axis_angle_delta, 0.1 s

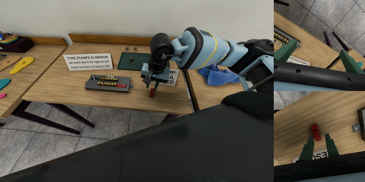R 429 -178 61, 1 1 -100, 56 83 1, 29. L 418 284 313, 0 0 -100, 0 100 0, 110. Base. Head -17 56. Camera 182 -22 437, 53 -17 -83, -30 -95 0

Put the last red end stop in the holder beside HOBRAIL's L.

right position: -0.2 -0.5 -0.2; rotation: 0.00 0.00 1.00 3.2
left position: 0.0 0.0 -0.1
base: 0.0 0.0 0.0
head: -0.1 0.0
